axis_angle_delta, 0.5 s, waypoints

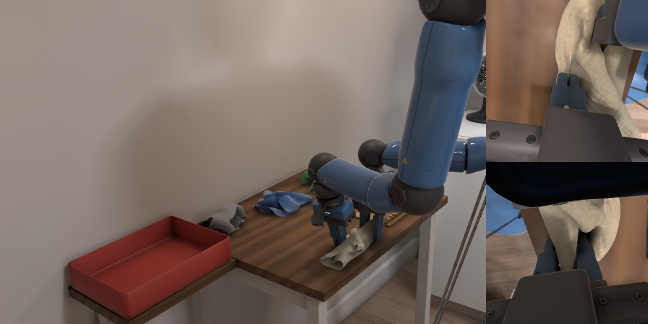R 389 -52 16, 0 0 -100, 100 8 0, 25. L 429 29 16, -4 -26 -97, -100 -3 5, 2. Base. Camera -336 1121 702, 67 -66 -33, -71 -70 -5

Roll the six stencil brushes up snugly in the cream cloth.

right position: 0.1 0.1 0.0; rotation: 0.24 -0.21 0.95 0.1; gripper: 2.3
left position: -0.4 -0.3 2.5; rotation: -0.94 0.07 0.35 0.1; gripper: 0.3
base: 0.0 0.0 0.0
